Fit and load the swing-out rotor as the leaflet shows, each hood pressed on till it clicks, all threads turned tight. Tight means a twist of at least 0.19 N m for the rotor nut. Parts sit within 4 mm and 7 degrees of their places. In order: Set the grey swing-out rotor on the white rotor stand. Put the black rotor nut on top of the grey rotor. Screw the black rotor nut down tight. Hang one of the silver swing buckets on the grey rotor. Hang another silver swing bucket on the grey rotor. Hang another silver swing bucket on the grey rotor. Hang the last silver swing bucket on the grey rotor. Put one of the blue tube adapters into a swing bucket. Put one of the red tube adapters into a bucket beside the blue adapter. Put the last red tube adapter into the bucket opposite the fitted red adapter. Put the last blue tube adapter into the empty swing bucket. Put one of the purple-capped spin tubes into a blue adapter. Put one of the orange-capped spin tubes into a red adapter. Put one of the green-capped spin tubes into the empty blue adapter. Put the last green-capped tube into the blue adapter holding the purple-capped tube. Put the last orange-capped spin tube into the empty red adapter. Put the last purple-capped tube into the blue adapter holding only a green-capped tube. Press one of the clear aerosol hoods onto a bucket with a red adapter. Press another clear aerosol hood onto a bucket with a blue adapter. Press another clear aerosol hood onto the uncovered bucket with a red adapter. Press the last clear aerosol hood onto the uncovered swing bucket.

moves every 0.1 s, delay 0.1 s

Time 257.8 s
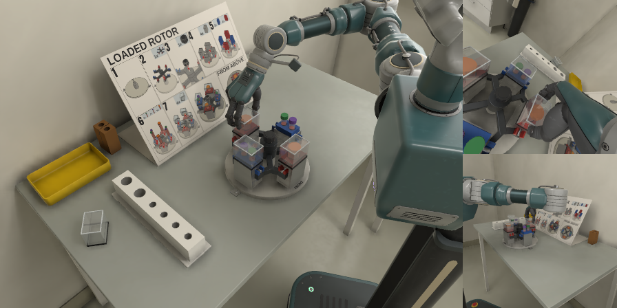C545 R509666450499600500430499429057t515510624i524582625m505582625r490543556l478542551e601613496

R501514499m500477494r500500499
R501511499
R501506499
R501502499
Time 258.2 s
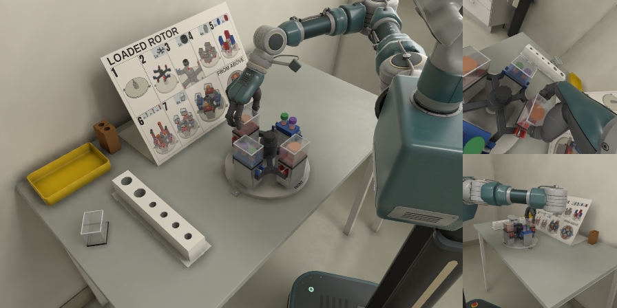C545 R509666450499600500430499429057t515510624i524582625m506582625r490543556l478542551e601614496

R501498499
R501495499
R501494499
R501493498
